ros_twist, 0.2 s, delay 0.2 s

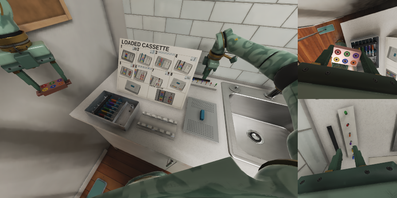R 568 -478 81, 7 -5 -100, -85 51 -9, 30. L 493 268 228, -1 2 -100, 47 -88 -2, 71. Base. Head -13 50. Camera 140 -17 465, 63 -14 -77, -22 -97 0

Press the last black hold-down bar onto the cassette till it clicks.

right_twist: {linear: {x: 0.030, y: -0.012, z: -0.002}, angular: {x: -0.01, y: -0.02, z: 0.00}}
right_gripper: {position: 0.030}
left_twist: {linear: {x: 0.000, y: 0.000, z: 0.000}, angular: {x: 0.00, y: 0.00, z: 0.00}}
left_gripper: {position: 0.060}
cmd_vel: {linear: {x: 0.000, y: 0.000}, angular: {z: 0.00}}
head: {pan: 0.00, tilt: 0.00}
